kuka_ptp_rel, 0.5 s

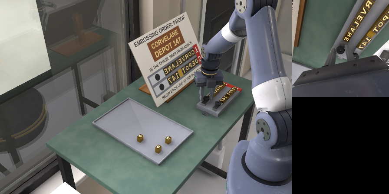R joints 54 42 96 0 43 -169, 309 -347 48, 0 0 -100, -91 -42 0, 31. Torso joints 551. Base. Camera 212 780 874, 25 -76 -60, -95 -30 -2

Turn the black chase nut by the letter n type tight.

PTP_REL {A1 -0.05, A2 0.03, A3 0.12, A4 -0.12, A5 -0.10, A6 2.42}
GRIP(21.1)
